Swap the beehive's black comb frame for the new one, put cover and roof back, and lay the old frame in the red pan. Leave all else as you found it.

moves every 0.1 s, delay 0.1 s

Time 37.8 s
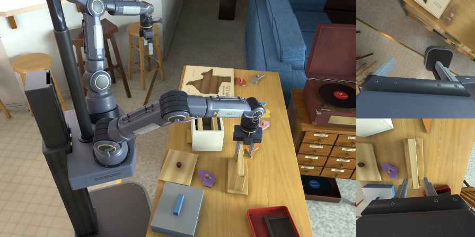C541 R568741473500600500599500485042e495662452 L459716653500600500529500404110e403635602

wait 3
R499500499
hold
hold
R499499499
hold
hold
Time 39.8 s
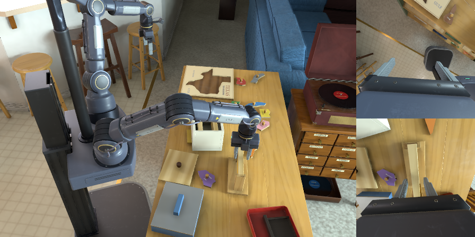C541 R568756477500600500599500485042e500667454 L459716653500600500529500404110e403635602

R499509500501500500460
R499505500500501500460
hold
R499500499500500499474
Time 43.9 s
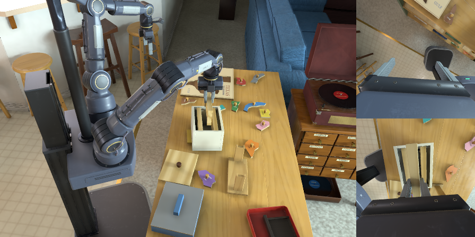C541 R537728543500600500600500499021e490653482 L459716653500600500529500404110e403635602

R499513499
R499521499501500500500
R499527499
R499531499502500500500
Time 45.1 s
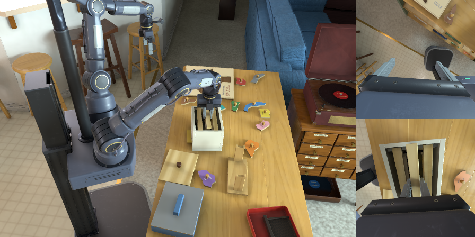C541 R537753544500600503600500499021e496660484 L459716653500600500529500404110e403635602

R499505497
R499504497
R500504498
R500503499499500500500
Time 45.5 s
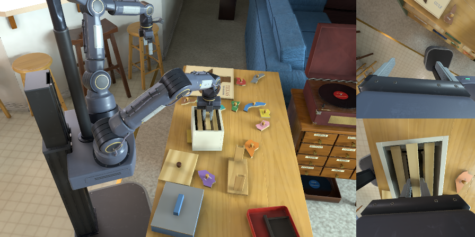C541 R537756543500600503600500499021e497661484 L459716653500600500529500404110e403635602

R499502499498500500500
R499502499498500500500
R499503499498500500500
R499504499
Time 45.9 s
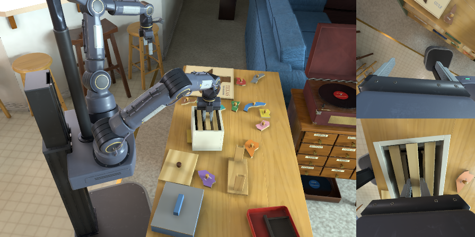C541 R537757543500600501600500499021e497662485 L459716653500600500529500404110e403635602

R499504499
hold
hold
hold
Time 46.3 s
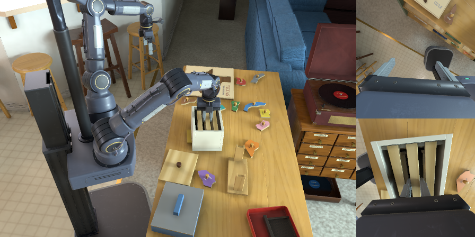C541 R537758543500600499600500499021e497663487 L459716653500600500529500404110e403635602

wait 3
R499498500504500500500
R499495500506500500500
R499494500505500500500
R499495499
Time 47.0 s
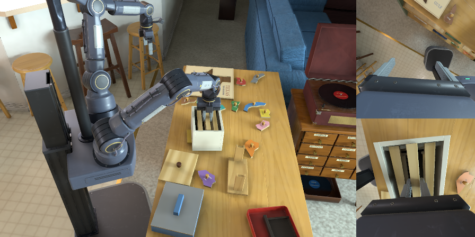C541 R537757543500600504600500499021e497662484 L459716653500600500529500404110e403635602

hold
hold
R499500499
R499501499
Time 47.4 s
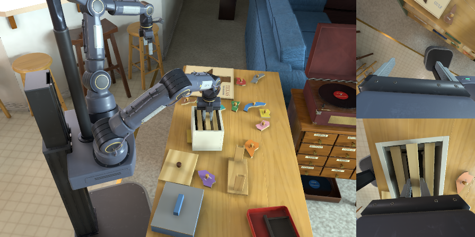C541 R537756543500600505600500499021e497661483 L459716653500600500529500404110e403635602

R499502499
R500503499
R500504499
R499503499
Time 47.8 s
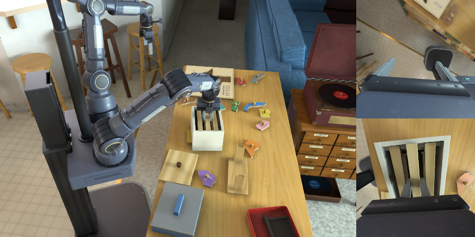C541 R537758543500600504600500499021e497662484 L459716653500600500529500404110e403635602

hold
R499500498
hold
hold
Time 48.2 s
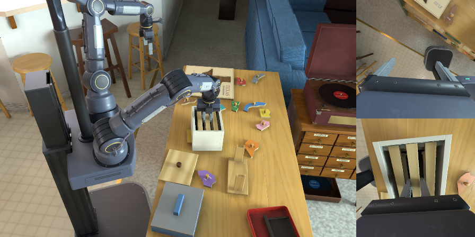C541 R537758543500600505600500499021e497662484 L459716653500600500529500404110e403635602

R499500499
R499501499500501500510
R499500499500501500507
R499500499500500500500
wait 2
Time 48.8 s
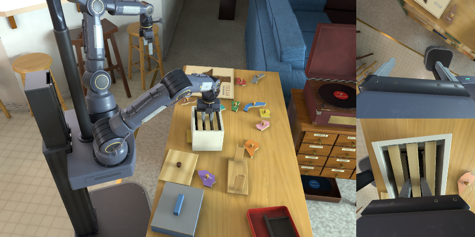C541 R536759543500600504600500498031e497662484 L459716653500600500529500404110e403635602

hold
hold
hold
hold
hold
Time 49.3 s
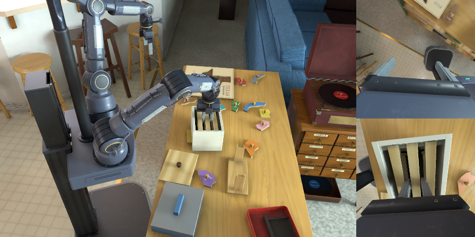C541 R536759543500600504600500498028e497662484 L459716653500600500529500404110e403635602

R500491499
R499481499
R498470498
R496463494500501500514
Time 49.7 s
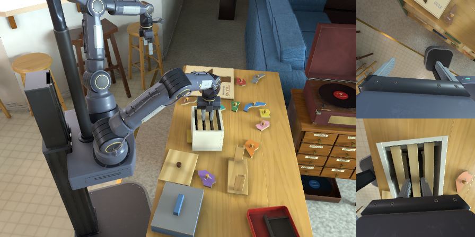C541 R536754543500600504600500498028e496661483 L459716653500600500529500404110e403635602

R488470482500502500500
R480481469499503500500
R474492458499505500500
R471497455499506501500
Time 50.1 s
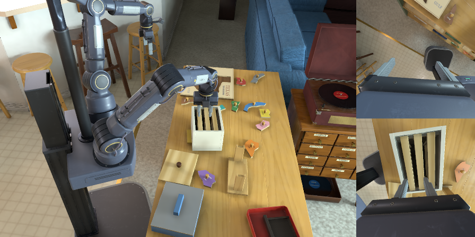C541 R531743534501600504600499495042e489652476 L459716653500600500529500404110e403635602

R469500453499506501500
R470501455499505500500
R471507455499505500500
R472514456499505501500
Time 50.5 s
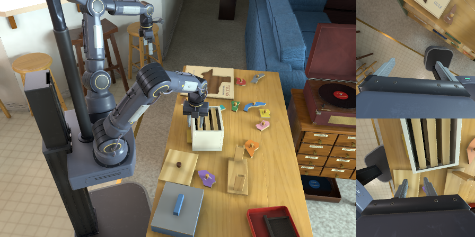C541 R518743515501600502599499486042e478643462 L459716653500600500529500404110e403635603

R472520457499505501500
R472522457499506501500
R472523458499506500500
R474525460499505500500
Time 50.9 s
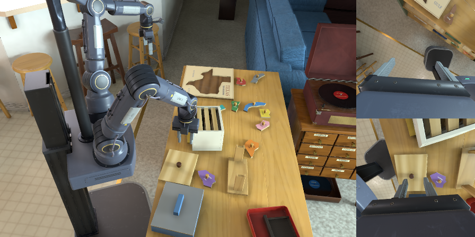C541 R506752496500600501598500478042e470639454 L459716653500600500529500404110e403635603

R480527470499503500500
R487528481499502500500
R493526490
R497519496500501500500
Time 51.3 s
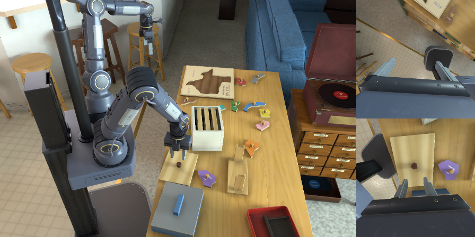C541 R499764485500600500596500474042e470640452 L459716653500600500529500404110e403635603

R498510499
R499503500500500500500
hold
R500499499
hold
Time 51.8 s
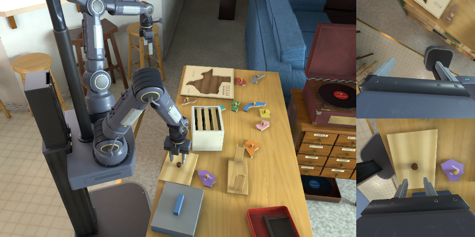C541 R499768485500600500596500473042e474642454 L459716653500600500529500404110e403635603

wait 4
R500503504
R502508509
R503515514
R504520516e524515518
